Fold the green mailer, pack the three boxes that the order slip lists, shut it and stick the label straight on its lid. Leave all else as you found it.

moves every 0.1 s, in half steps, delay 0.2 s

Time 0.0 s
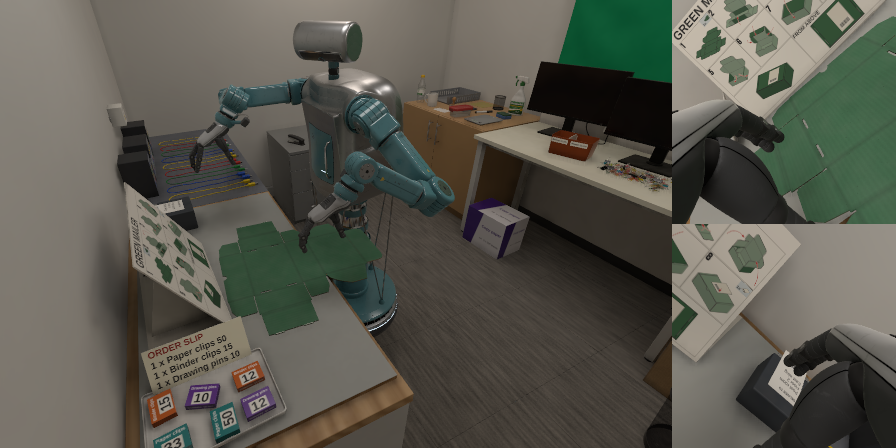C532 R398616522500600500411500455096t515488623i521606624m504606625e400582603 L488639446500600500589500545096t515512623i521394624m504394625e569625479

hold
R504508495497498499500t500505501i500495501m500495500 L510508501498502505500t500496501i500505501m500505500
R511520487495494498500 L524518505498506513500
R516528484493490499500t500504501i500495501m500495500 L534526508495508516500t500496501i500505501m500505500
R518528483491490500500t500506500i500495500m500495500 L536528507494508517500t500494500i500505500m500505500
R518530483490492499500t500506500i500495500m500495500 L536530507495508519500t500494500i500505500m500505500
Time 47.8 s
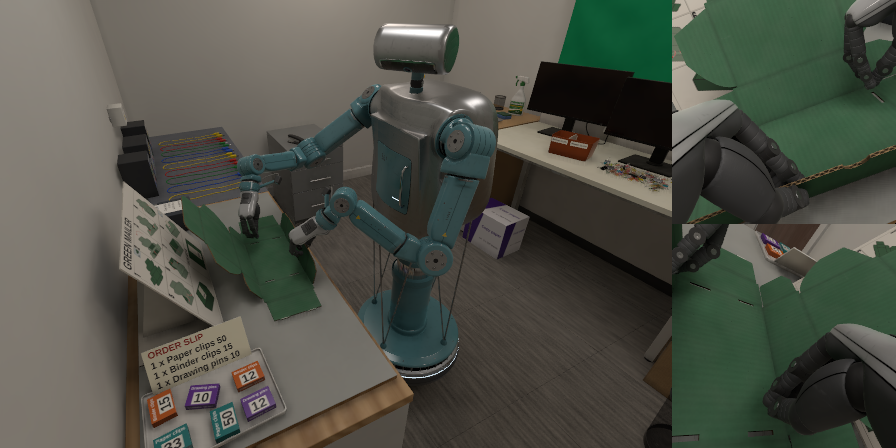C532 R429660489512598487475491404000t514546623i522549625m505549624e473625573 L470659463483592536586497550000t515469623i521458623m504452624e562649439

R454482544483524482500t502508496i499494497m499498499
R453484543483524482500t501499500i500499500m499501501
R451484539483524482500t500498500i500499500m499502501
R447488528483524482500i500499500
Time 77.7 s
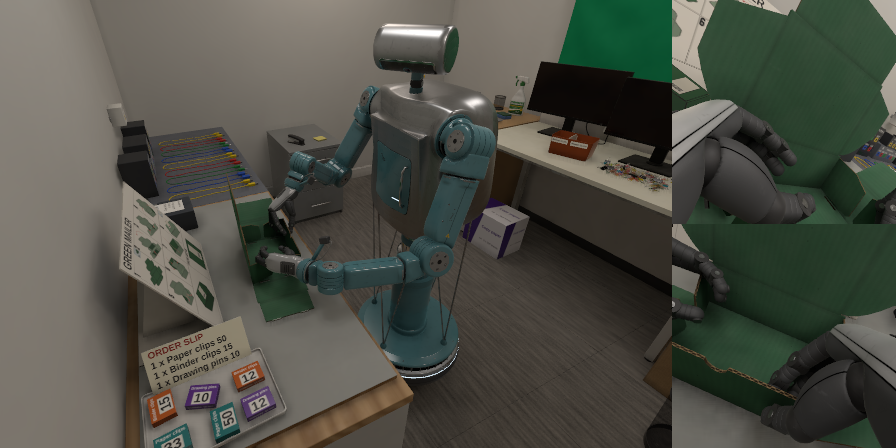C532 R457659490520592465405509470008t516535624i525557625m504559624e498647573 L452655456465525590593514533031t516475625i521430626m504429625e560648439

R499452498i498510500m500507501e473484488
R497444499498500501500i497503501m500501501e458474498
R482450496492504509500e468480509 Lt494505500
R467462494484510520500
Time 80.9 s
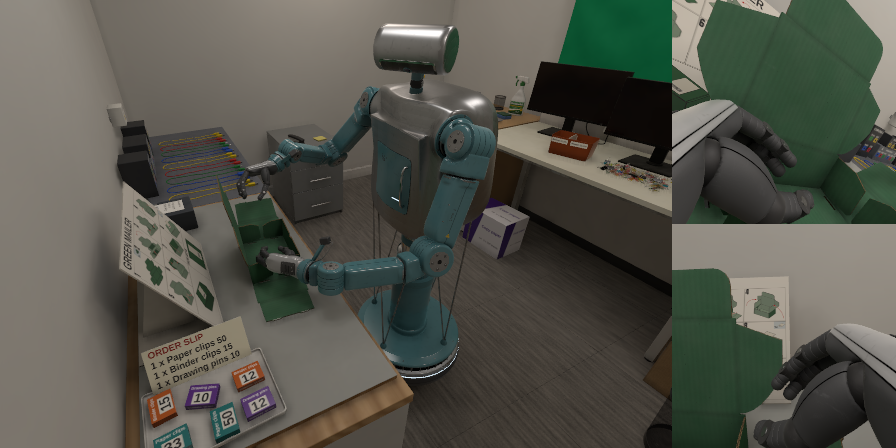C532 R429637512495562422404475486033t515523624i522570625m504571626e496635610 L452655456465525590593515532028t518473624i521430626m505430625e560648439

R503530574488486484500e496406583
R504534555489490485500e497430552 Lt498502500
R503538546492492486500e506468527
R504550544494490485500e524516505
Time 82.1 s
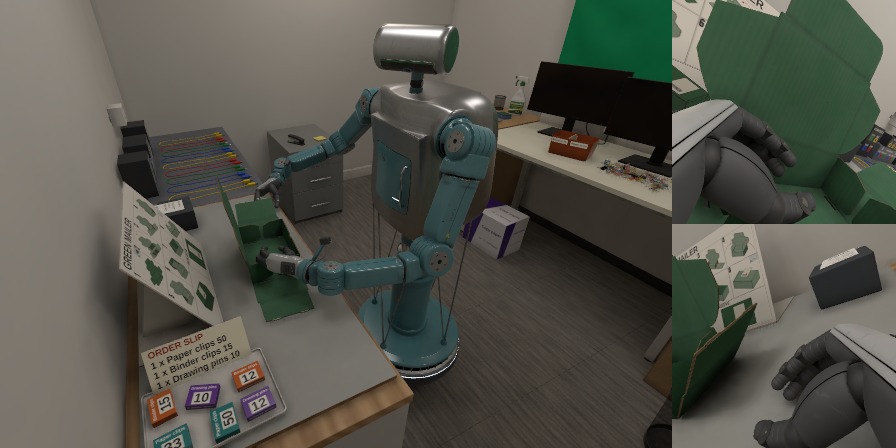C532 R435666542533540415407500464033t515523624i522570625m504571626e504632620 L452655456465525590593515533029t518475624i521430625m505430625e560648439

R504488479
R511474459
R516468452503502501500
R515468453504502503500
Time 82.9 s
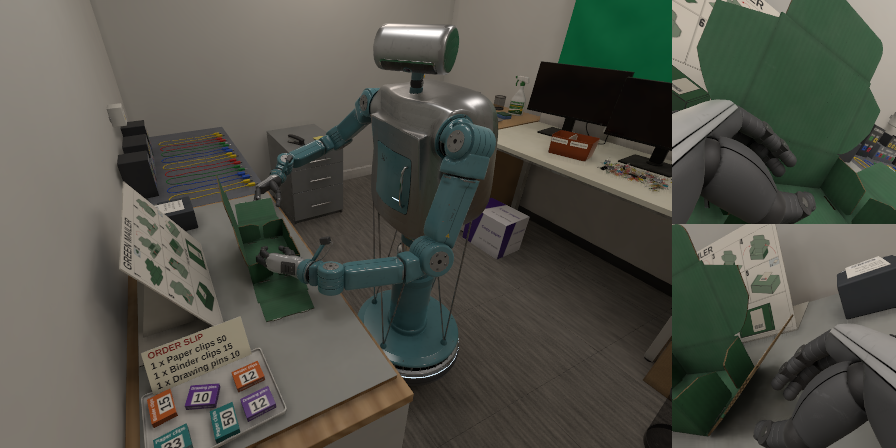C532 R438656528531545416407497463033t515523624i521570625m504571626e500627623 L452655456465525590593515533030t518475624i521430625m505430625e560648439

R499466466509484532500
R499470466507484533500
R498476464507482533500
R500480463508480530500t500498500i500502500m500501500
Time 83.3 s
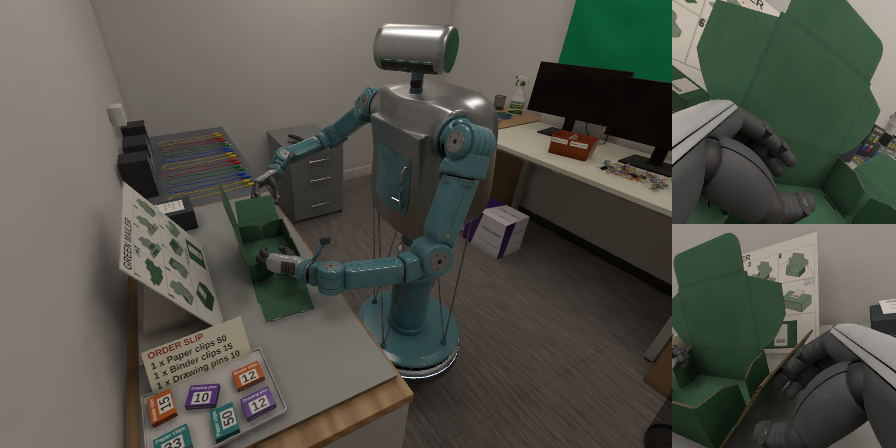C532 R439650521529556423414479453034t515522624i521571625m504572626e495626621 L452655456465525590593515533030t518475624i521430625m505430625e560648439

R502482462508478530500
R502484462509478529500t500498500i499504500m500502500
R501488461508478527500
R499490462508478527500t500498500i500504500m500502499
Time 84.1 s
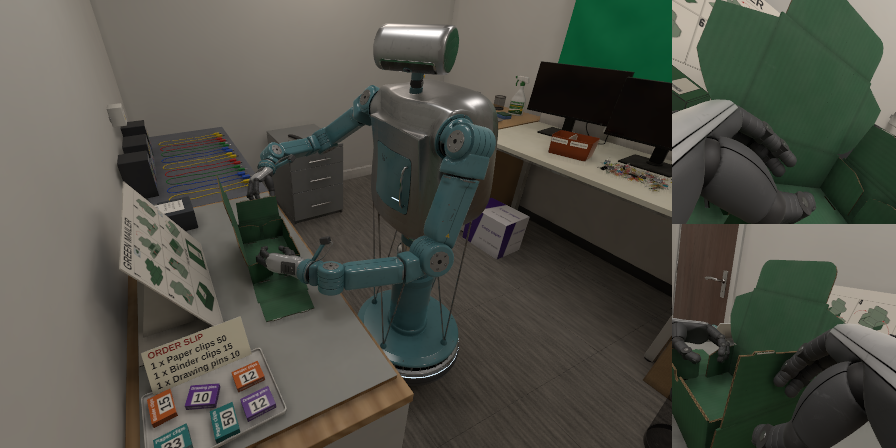C532 R439644506523577441449457425041t515519624i521576625m504575625e484627607 L452655456465525590593515533029t518475624i521430625m505430625e560648439

R498504460511474524500m500501500
R498506460512472521500t500498500i501504500m500502500
R497508463512472521500
R495512466512472521500t500498500i501506501m500502500
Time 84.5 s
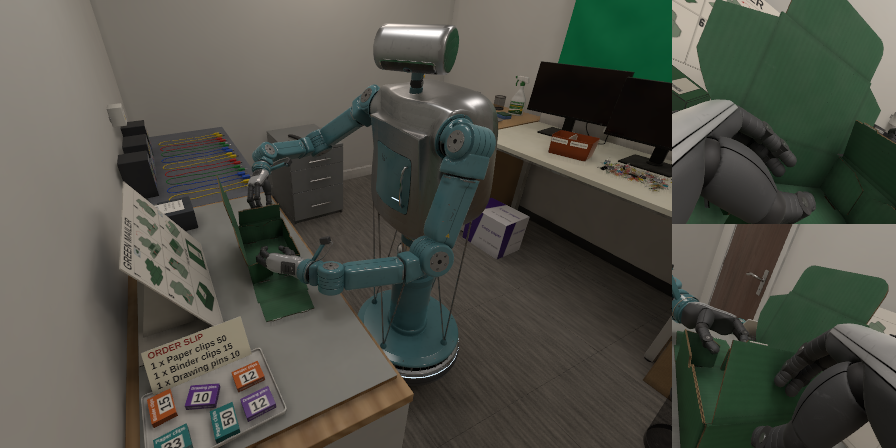C532 R439645498519585452472457414043t515517624i521575625m504576625e478626597 L452655456465525590593515533030t518475624i521430625m505430625e560648439

R494514469514472520500i500506501
R492514473515472519500
R490516478515472519500i500504500
R488516484514472517500
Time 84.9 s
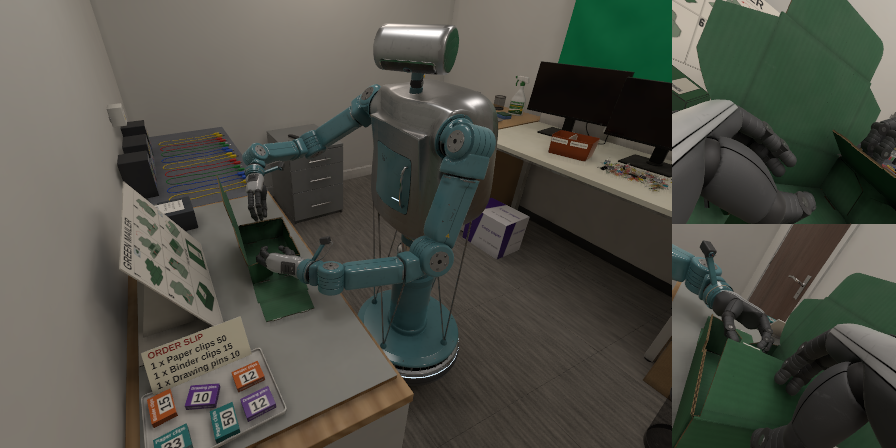C532 R437648492515592464497464407048t515516624i521580626m504578625e472623586 L452655456465525590593515533029t518475624i521430625m505430625e560648439

R488518486514470517500i500501500m500501500
R490520487516470516500i500497500
R494524490516472516500
R495528491517476518500i500497500m500502501
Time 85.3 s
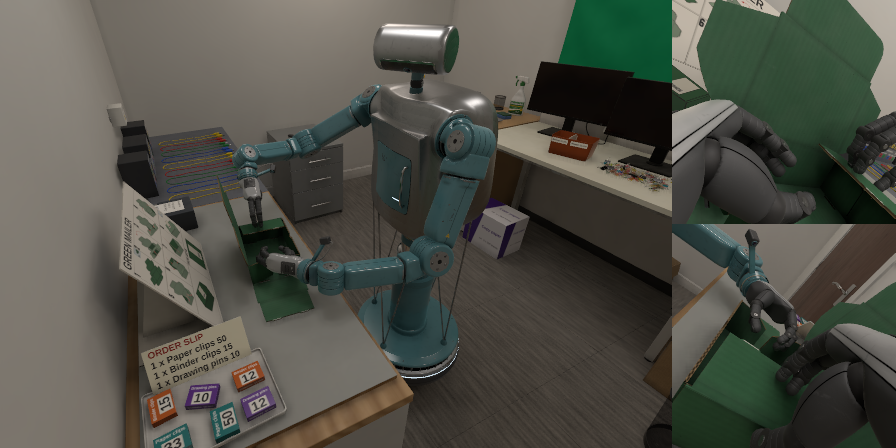C532 R435651490509597476522475406048t515516624i521581626m504577625e468618576 L452655456465525590593515533029t518475624i521430625m505430625e560648439

R498534497515488526500
R503536501511498533500m500502501
R503540510508502535500
R501540511505502534500t500503500e509514541
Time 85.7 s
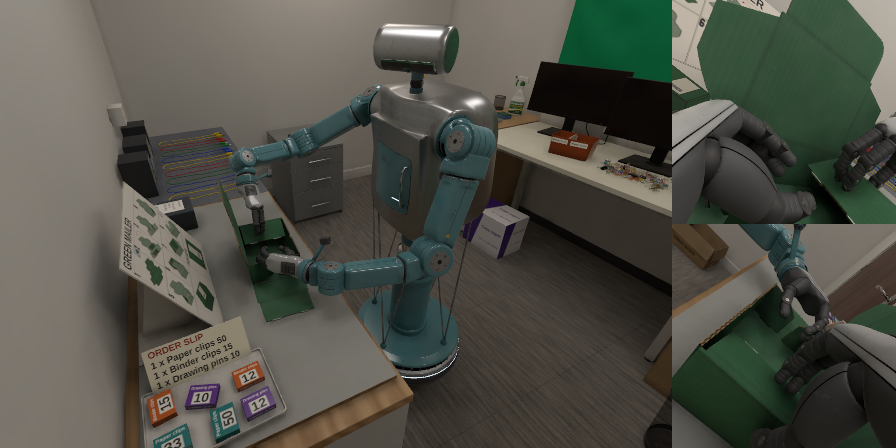C532 R435657489493599487535490407048t515516624i521579626m504579625e468617574 L452655456465525590593515533029t518475624i521430625m505430625e560648439

R503532498503502526500t500505500
R507520484503502514500m500499500
R506512485t500504500
R502510495500500504500t500503500
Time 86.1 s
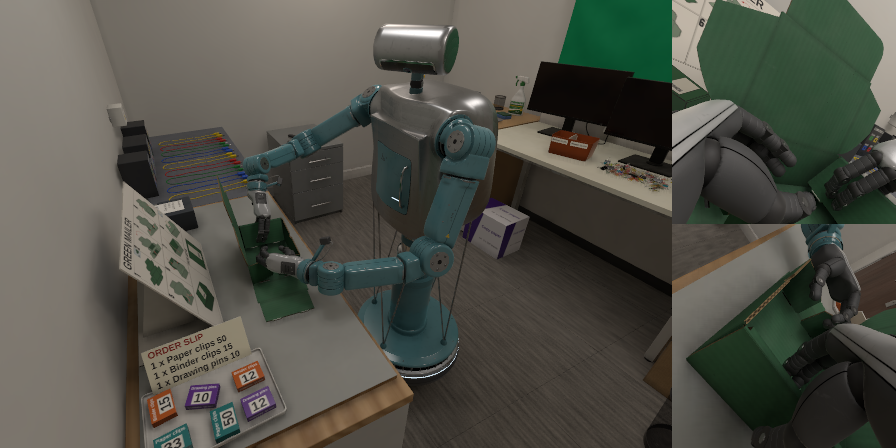C532 R435663489474596490535499406045t515519624i521579626m504579626e469620578 L452655456465525590593515533029t518475624i521430625m505430625e560649439

R498510501t501505499i500496499m500498499
R497508502497500504500t502517496i500488498m500494498
R497506502497500504500t503527492i499481496m500490497
R497504504497500504500t503528492i499482496m500491498
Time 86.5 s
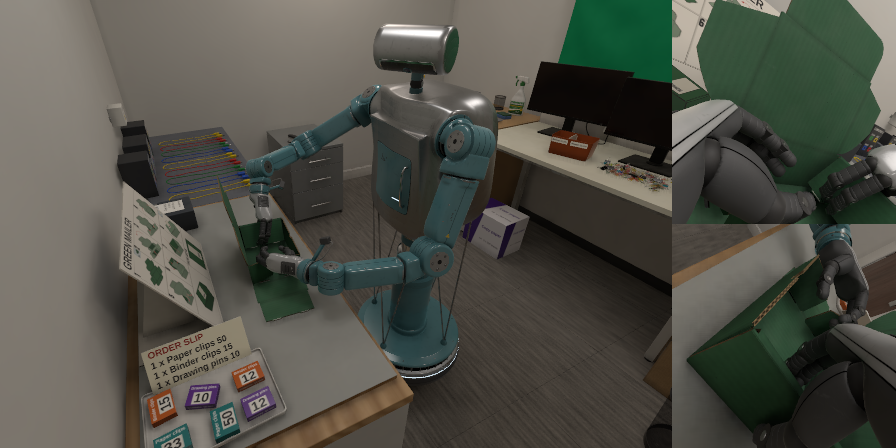C532 R435665489472595490535500406039t515522624i521576625m504576625e470620578 L452655456465525590593515532029t518475624i521430625m505430625e560649439

R498504501497500504500t503527492i499485497m500492499
R500502500497500504500t503525491i500488497m500494499
R499502503497500504500t503525491i500486496m500495499
R499504503497498504500t503525491i500484496m500494499
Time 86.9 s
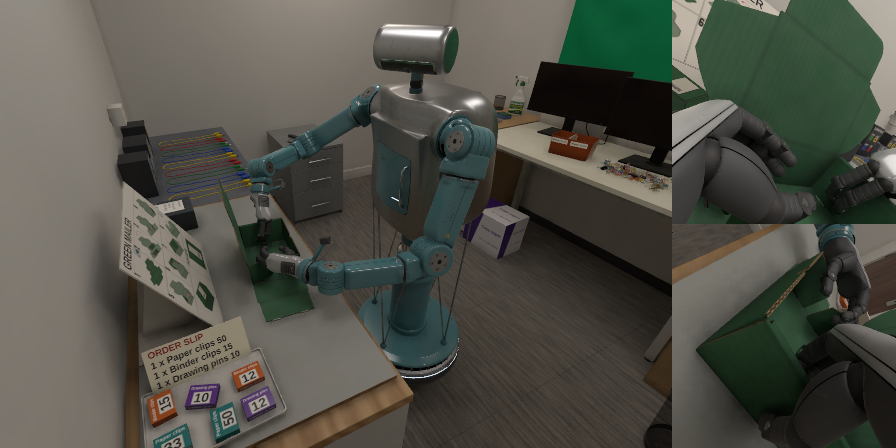C532 R434665491468594489535500406021t515531623i521567624m504567623e470621581 L452655456465525590593515533030t518475624i521430625m505430625e560649439

R497504504497498504500m500494499
R497506506499500503500t502525491i499483496m500493499
R496506509500500504500t502524491i499483495m500493498
R496506509500500504500
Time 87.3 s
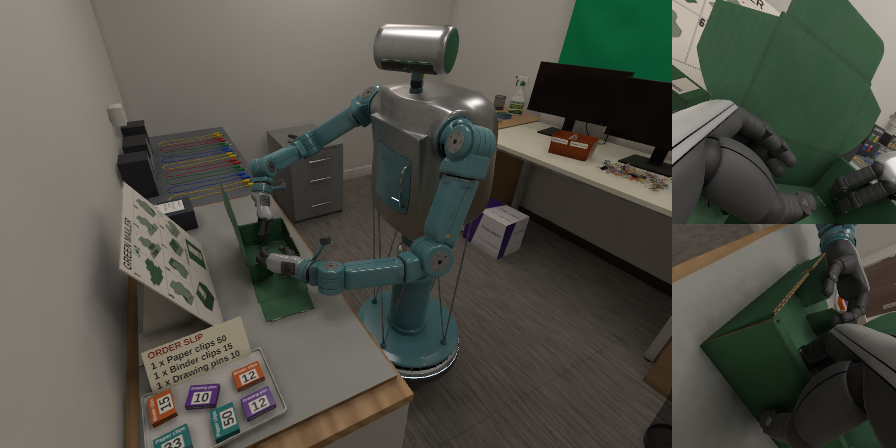C532 R434665492466593487536500407017t515534622i521567624m504566624e471621583 L452655456465525590593515533030t518475624i521430625m505430625e561649439

R496506509500500504500t502523491i500482494m500491497
R496506509499500503500
R497506506499500503500i500484495m501491497
hold
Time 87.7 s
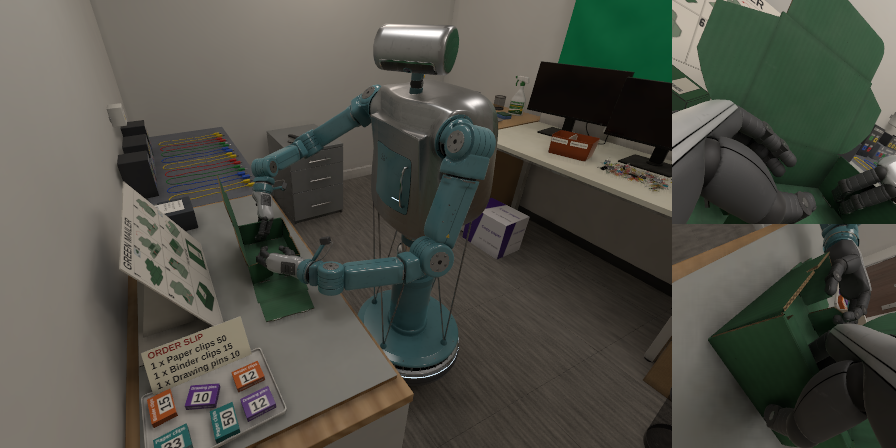C532 R433666493463592486536500407004t515541621i521560623m504561623e471622585 L452655456465525590593515533030t518475624i521430625m505430625e561649439

Ri499486495m500492497
hold
R497504504t503519492i499485495m500491497
hold
R497504502501502502500t503516494i500487496m501492497
R498510501498502513500t502512496i500490497m501493497
R500514500496500525500t501510496i499492497m500494497
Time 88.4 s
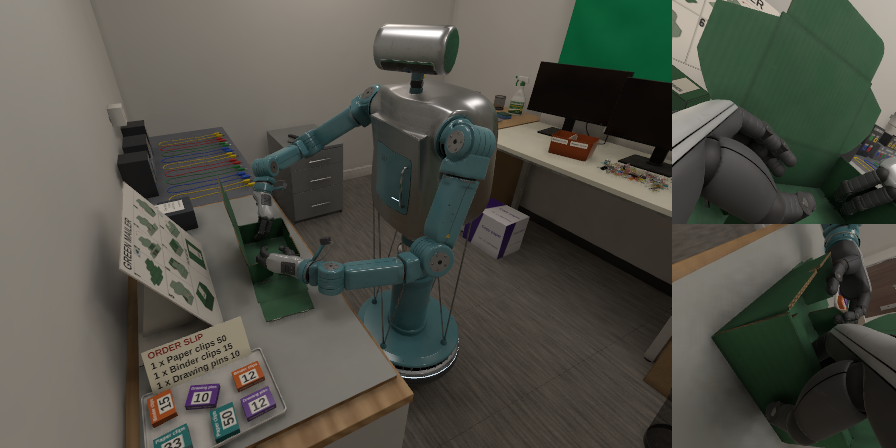C532 R433665493462591485536500407004t515541622i521560624m504560623e472622586 L452655456465525590593515533030t518475624i521430625m505430625e561649439

R499518498497500531500t501508497i499493498m500495498
R498520497498500533500t501507498i499495499
R499520498498498529500t501506498m500496498
R498522501498498524500i500496499m500497499
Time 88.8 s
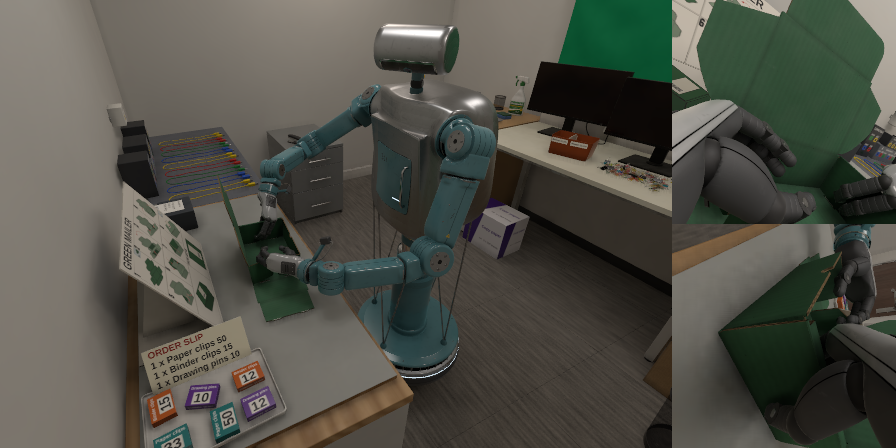C532 R433666493446582483535504406005t515540622i521559624m504559623e475625589 L452655456465525590593515532030t518475624i521430625m505430625e560649439

R498522501499498523500t501508498m500497499
R498524501500498521500
R498526501502498515500t501510497i500495498m500500501
R499526503t501510497
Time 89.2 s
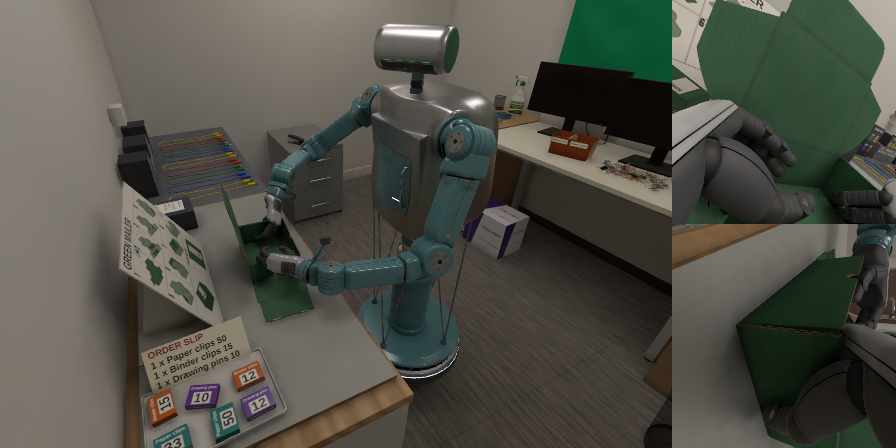C532 R433667493433572481535508407005t515538623i521559624m504558623e477628591 L452655456465525590593515532030t518475624i521430625m505430625e560649439

R499526503
hold
R499524503t501507498i500497499
R497516504496500505500t500502499i500499500
R497508504495500503500t500499500i500501500m500501500
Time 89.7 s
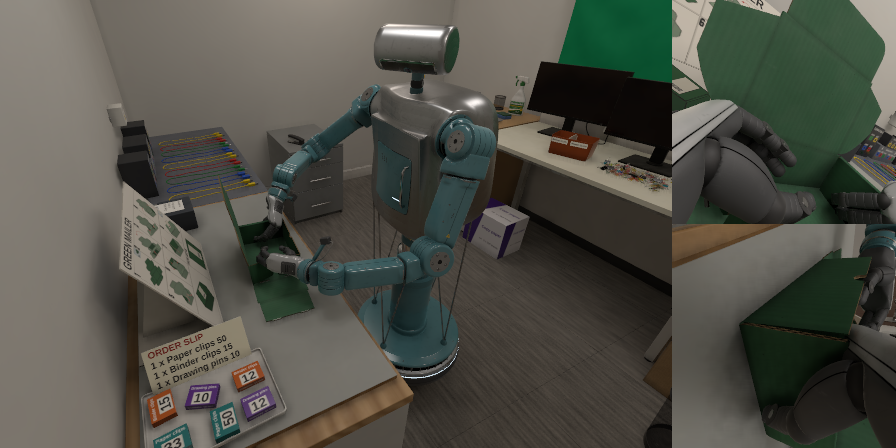C532 R433667492432571482535510407006t516538623i521559624m504559624e477628590 L452655456465525590593515532029t518475624i521430625m505430625e560649439

R497500504494498501500t500499500i500501500m500502500
R497492504493498499500t500498500i500502500m500502500 L501508497
R499490503t500498500i500502500m500503500 L502488492
R501488502495500503500t500492500i500506500m500506500 L510466481
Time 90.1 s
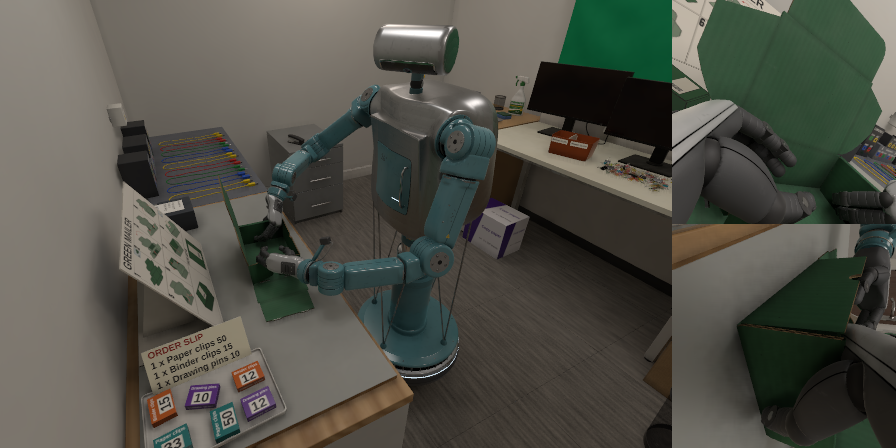C532 R433666493434572480535507407009t515536623i521561624m504560624e477628591 L452655456465525590593515533029t518475624i521430625m505430625e561649439

R506478503495504496500t500489501i500512501m500509501 L528460452501500497500m500499500
R512464505493508488500t500490501i500509501 L551474423496498493500t499502500i500499500
R514452504490510483500t500493500i500504500m500505501 L562502410494498490500
R515448503491512480500t500496500 L563524412496498489500
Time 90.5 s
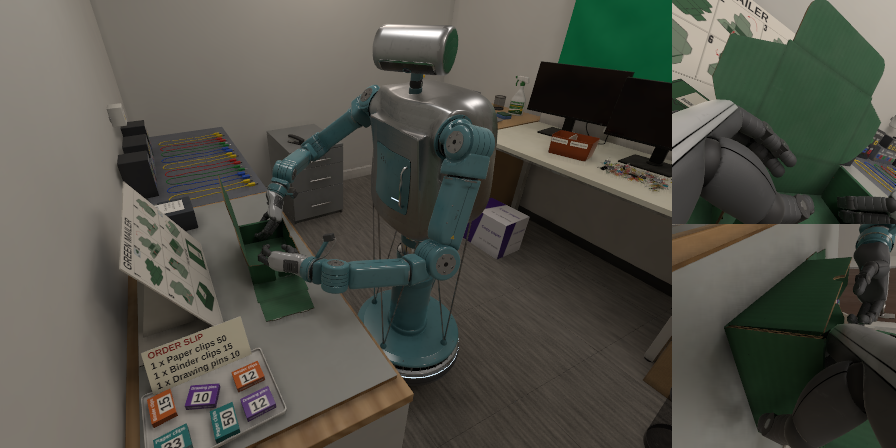C532 R434661494436574480532502405029t515526624i521571625m504569625e477627593 L458649446465527590594512533031t516476624i521430625m504430625e566647432

R515448506493514479500 L561542417496498489500
R515450506493516479500t500502500i500499500m500498500 L563548421494498490500
R513464502490520478500t500503500i499500500m500499500 L565544420494500490500
R509480500490524478500t501512498i499495499m500497499 L566538417494500490500
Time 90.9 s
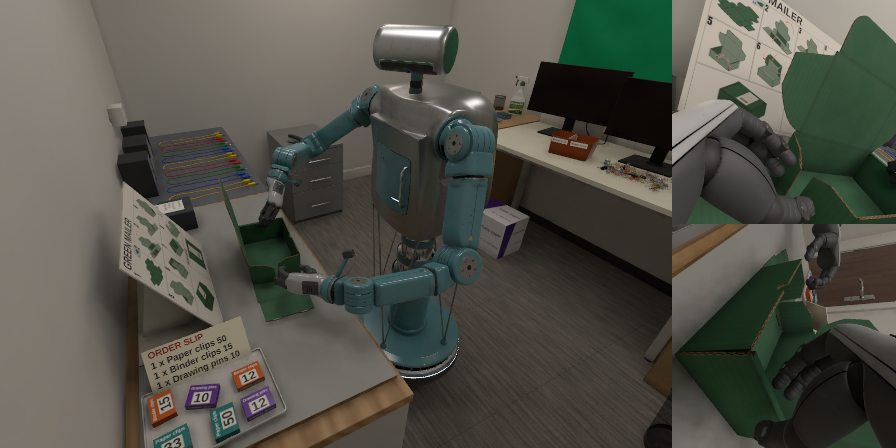C532 R438650495445581481522492403033t515523624i521571625m504571625e476625594 L472656428466533588594506534033t515477624i521429626m504429625e576645424

R507488501491528480500t500501500i500498500m500499500 L560542416494498490500
R507490501491528480500t500506499i500496500m500497500 L552542420494498490500
R510490497491528480500t499495501i500502501m500500501 L531528448
R510492497491528480500t500502500i500499500
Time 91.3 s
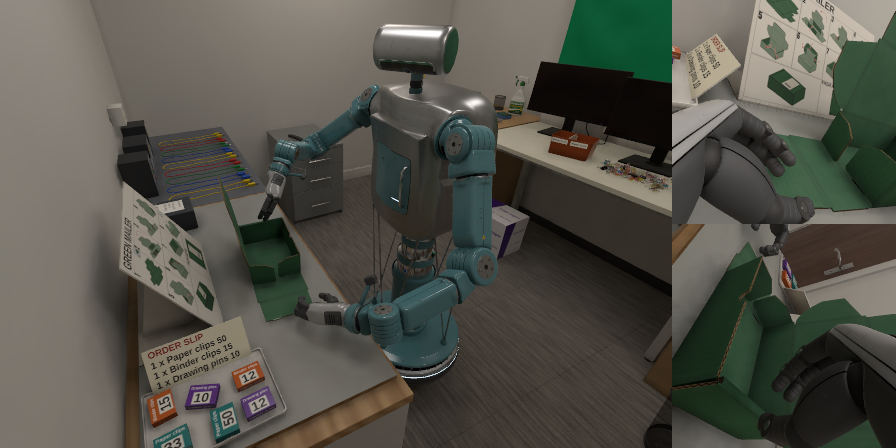C532 R440647495455588484501483402024t516529623i521568625m504568625e478628593 L485665411467539586594500535033t515477624i521429626m504429625e581641418

R510492497491528480500t500496501i500501501
R510494497490528478500
R511496496490528478500
R511496496491530480500
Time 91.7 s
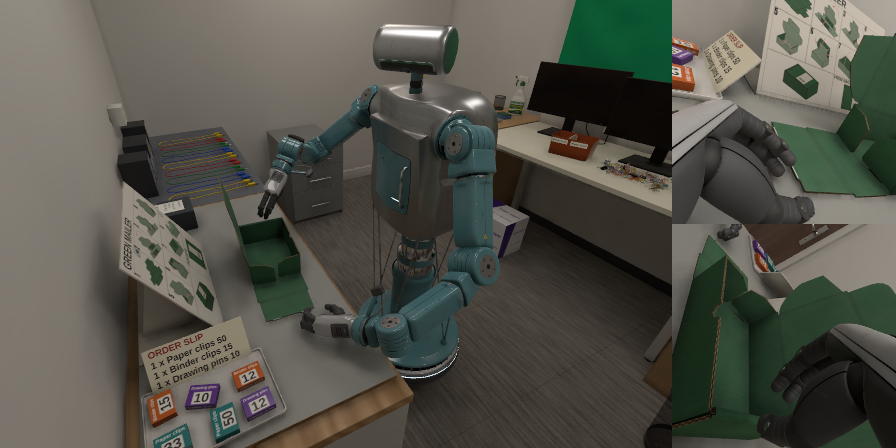C532 R443645494466593486477477405026t515527624i521568626m504568625e480631589 L486666408468540586594500535033t515477624i521429626m504429625e580640418

R512498493491528480500
R512500493491528480500
R512500493491528480500
R510500494491528480500
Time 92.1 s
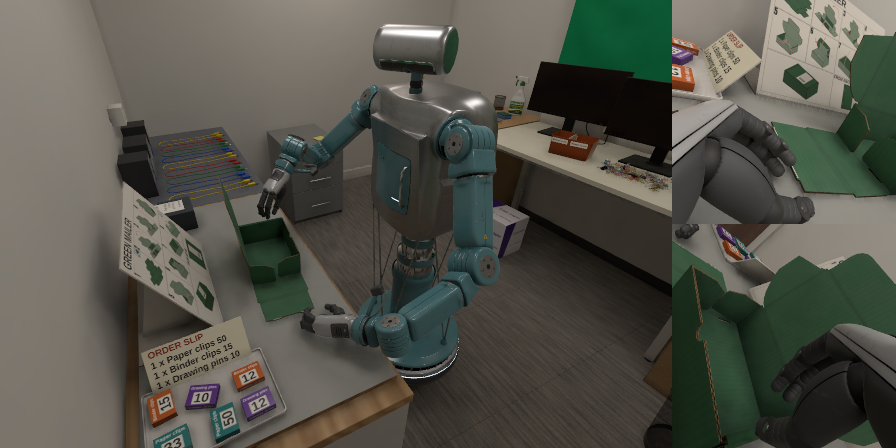C532 R446645493478596485454476414027t515526624i521569626m504568625e483635585 L486666408468540586594500535033t515477624i521429626m504429625e580640418

R510502494493528479500
R511504496493528479500
R511504496491528480500
R511504496491528480500
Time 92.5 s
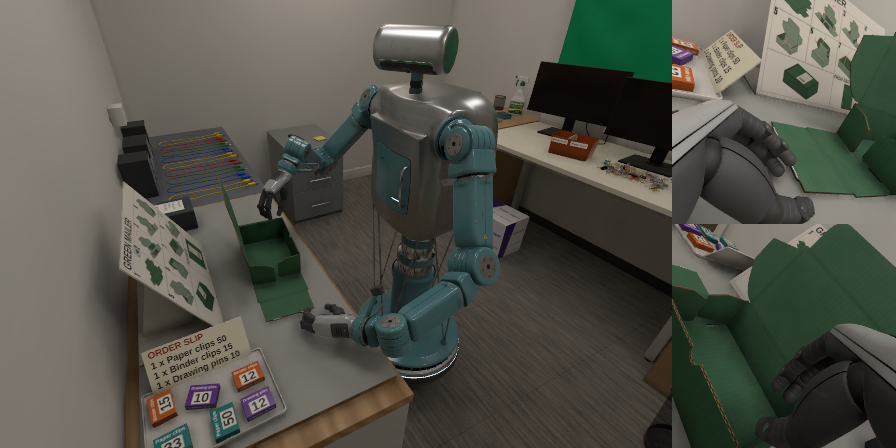C532 R449645492490598482434480427027t515526624i521569626m504568625e486639579 L486666408468540586594500535033t515477624i521429626m504429625e580640418

R511502496491528480500
R511504496491528480500
R511506496491528480500
R511506496491528480500
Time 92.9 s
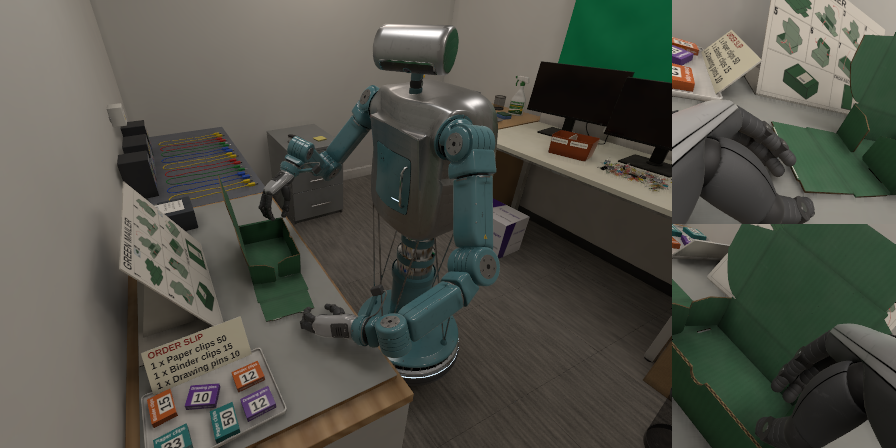C532 R452646491501597476418487444027t515526624i521569626m504568625e490642575 L486666408468540586594500535033t515477624i521429626m504429625e580640418

R511506496491528480500
R511506496491528480500e511504487
R511508496491528480500e498498497
R510508497491526480500e496496500
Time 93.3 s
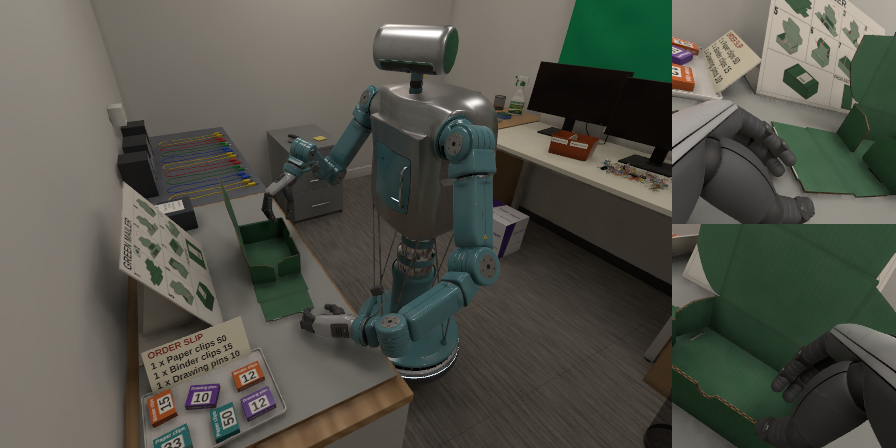C532 R454647490509594468407497463027t515526624i521569626m504568625e494644571 L486666408468540586594500535033t515477624i521429626m504429625e580640418

R503506498495516487500e497498499
R502502499
hold
R500500500500500500500
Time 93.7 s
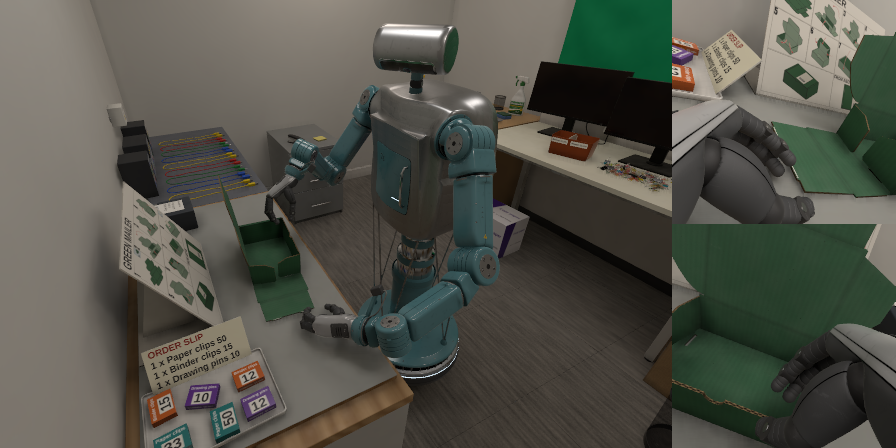C532 R456648489514592463403505475027t515526624i521569626m504568625e493644571 L486666408468540586594500535033t515477624i521429626m504429625e580640418

hold
hold
hold
R502500499 L503500501
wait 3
R502516503499500503500
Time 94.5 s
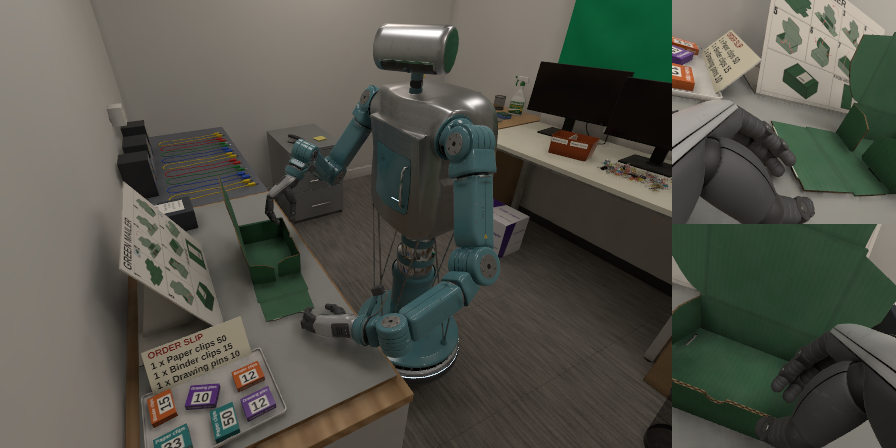C532 R456648489514592463403505475027t515526624i521569626m504568625e493644570 L486666408468540586594500535033t515477624i521429626m504429625e581640418

R505534504
R505538504
R501534502
R498532501
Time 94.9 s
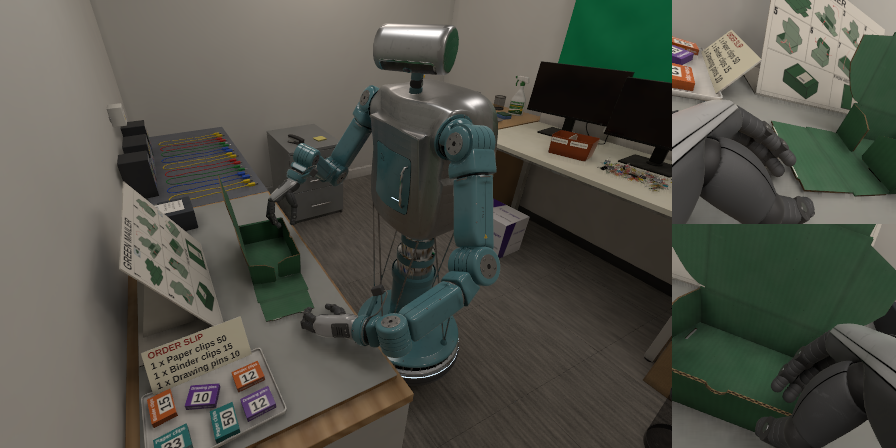C532 R457653489513592463403504475027t515526624i521569626m504568625e496646573 L486666408468540586594500535033t515477624i521429626m504429625e581640418

R498530501
R500518500
hold
hold
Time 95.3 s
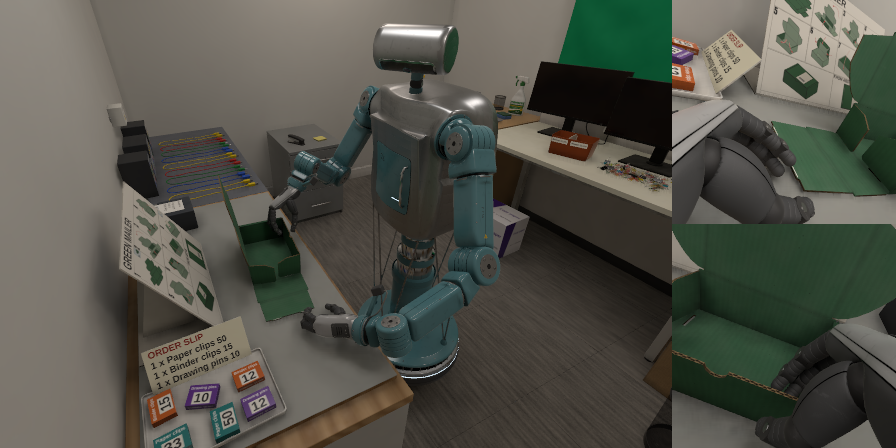C532 R456659490513592463403504475027t515526624i521569626m504568625e498647575 L486666408468540586594500535033t515477624i521429626m504429625e581640418

R500500500t500503500i500496500m500497500
Rt500505500i500493500m500495500
Rt500505500i500493500m500495500
Rt500504500i500493500m500495500
Rt500504500i500493500m500495500
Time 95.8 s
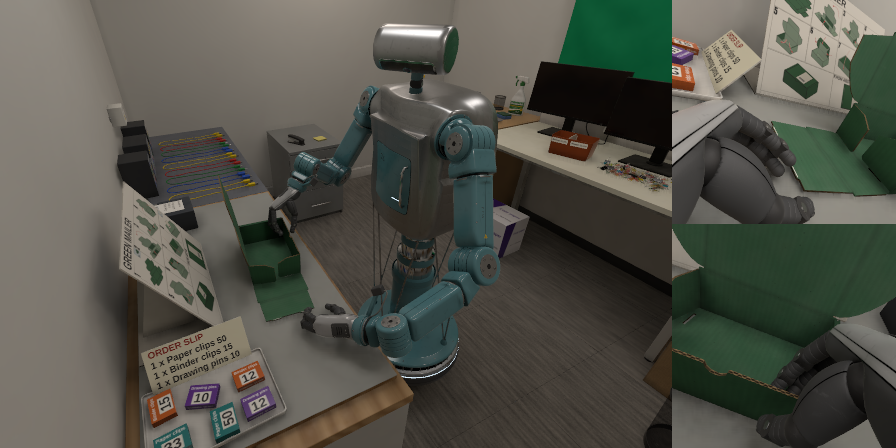C532 R456659489513592463403504475018t515530624i521563626m504564625e498647575 L486666408468540586594500535033t515477624i521429626m504429625e581640418

Rt500504500i500493499m500495500
Rt500504500i500493499m500495500
Rt499504500i500494500m500495500
Rt499504500i501500500m500494500
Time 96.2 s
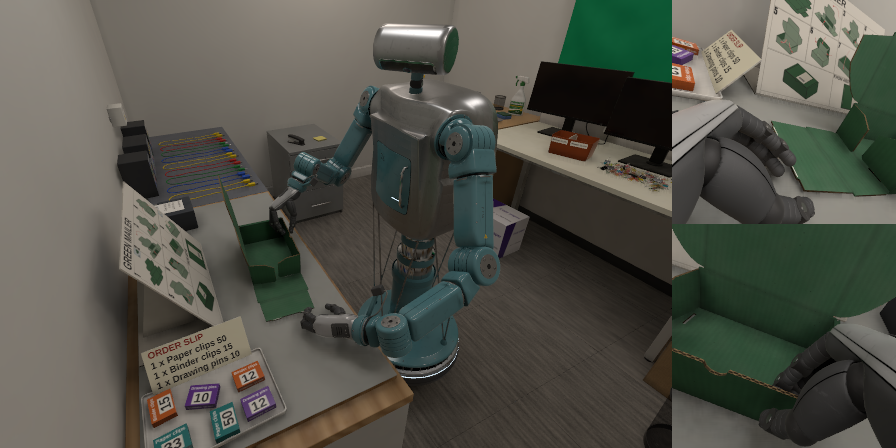C532 R456659489513592463403504475007t516535624i521555626m504558626e498647575 L486666408468540586594500535033t515477624i521429626m504429625e581640418

Rt500505500i500501500m500494500
Rt500505500i500501499m500499500
Rt501510497i499490497m500497498
Rt502520491i499484493m500493495
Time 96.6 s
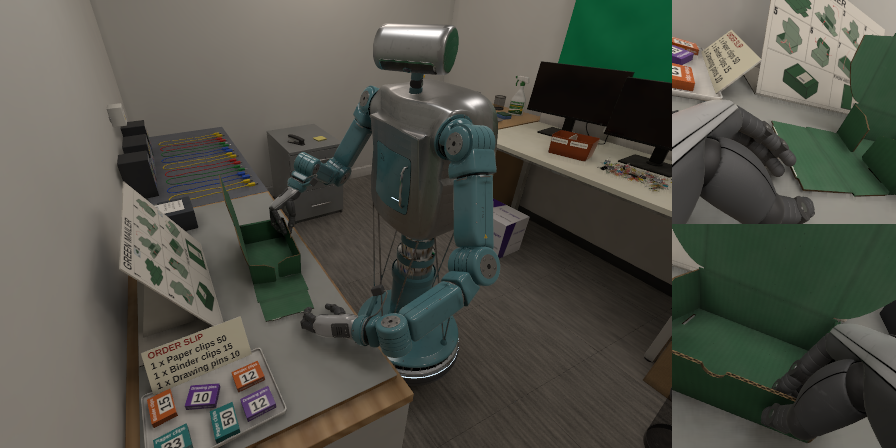C532 R456659489513592463403504475001t515537625i521552626m504554626e498647575 L486666408468540586594500535033t515477624i521429626m504429625e581640418

Rt504528486i498479490m501490494
Rt504529486i498482491
R499498498i498483492m501493497
R491484496505500488500i498482491
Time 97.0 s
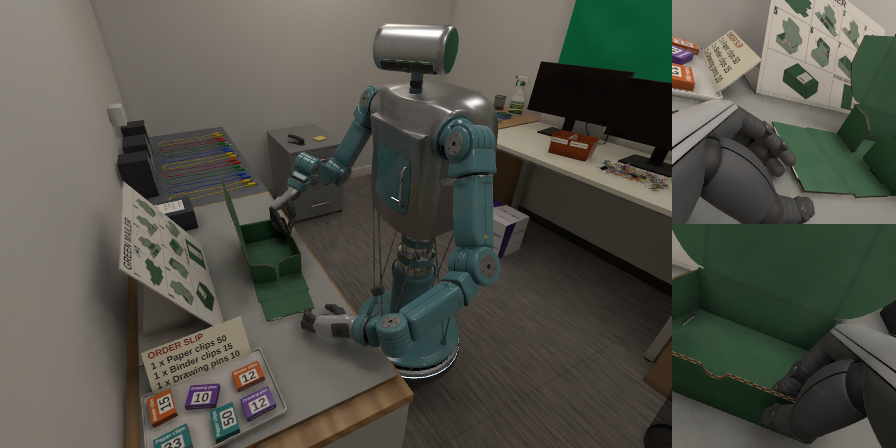C532 R456659490513592463403504475000t515538624i521549625m505552624e498647575 L486666408468540586594500535033t515477624i521429626m504429625e581640418

R483470494510500476500e455472461 L501500502
R479464491511500471500e440458458
R476464490512500468500e434450464
R474464490512500468500e436444467
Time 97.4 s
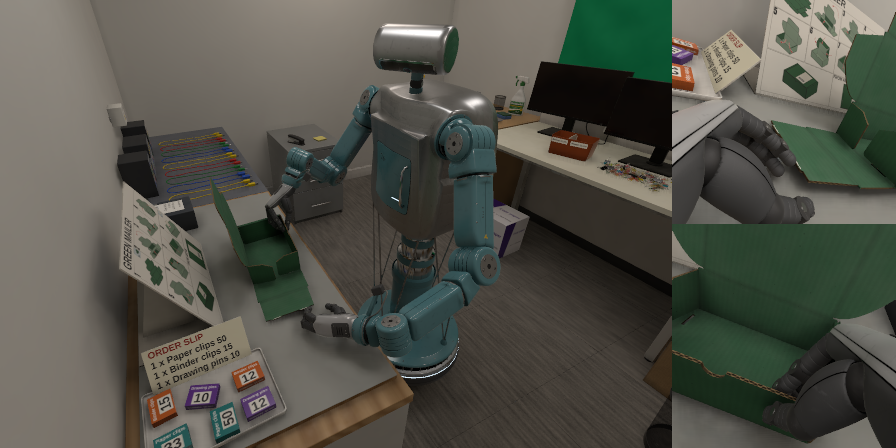C532 R454654488526591468405518476000t515539624i521550625m505553625e490642569 L486666408468540586594500535033t515477624i521429626m504429625e581640418

R475468491511500471500e445444471 L499500503
R485480494506500483500e467464482 L493498520
R495492498 L484500541
L481500552
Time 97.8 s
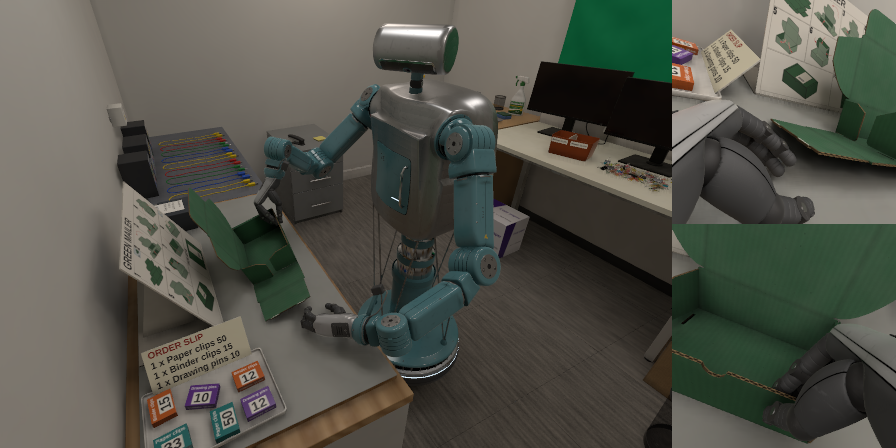C532 R450648487543586474410538478000t515539624i521550625m505553625e479632563 L486666410468540586594500535033t515477624i521429626m504429625e581641418

R501502502 L484500548
R510514506495500512500 L489500529
R521528509490500524500
R525536509489500529500
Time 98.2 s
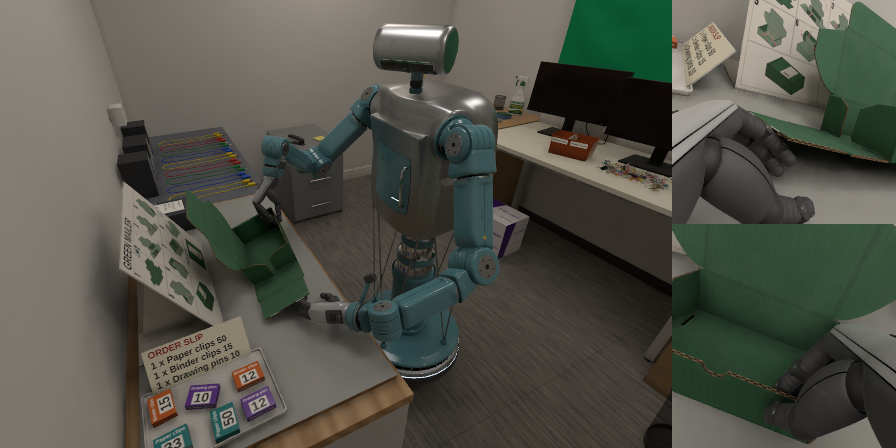C532 R451649487541587473409535478000t515539624i521550625m505552625e480633565 L482666419468540586594500535033t515477624i521429626m504429625e582643422

R525536509488500532500
R523538508488500532500
R520538507489500529500
R512532505494500517500
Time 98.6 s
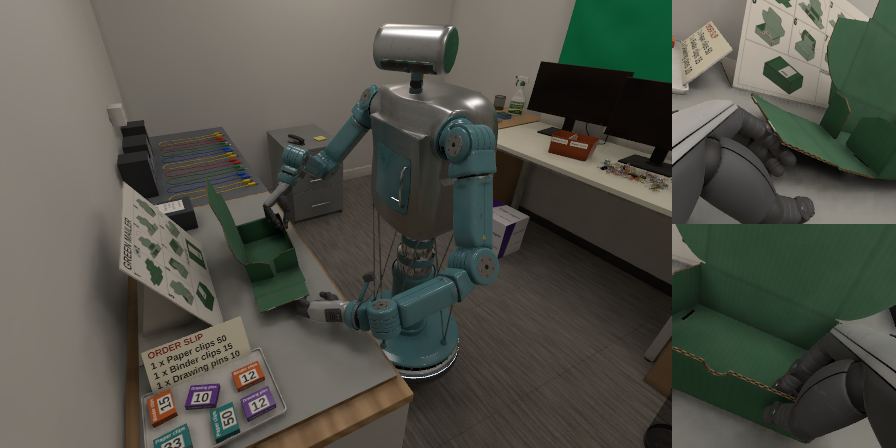C532 R455656489520592465404512476000t515539624i521550625m505553625e489641575 L482666419468540586594500535033t515477624i521429626m504429625e582643422

R505522502 L500496500
R502518503 L494480501
L489460501497500499500i501500500
L483452507495500498500
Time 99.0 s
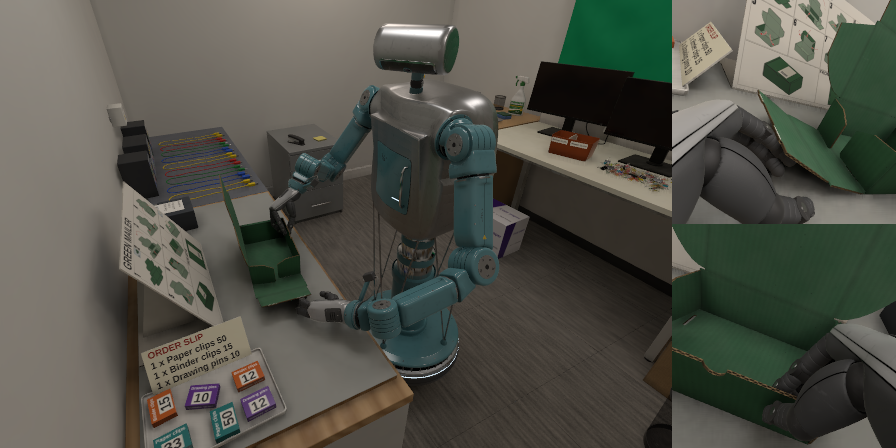C532 R456660489512592462403502475000t515539624i521550625m505552625e493644579 L482664419468540586594500535033t515477624i521429625m504429625e582643422

L483456514492500498500
L488472511
L496488505497500499500i500499500
hold
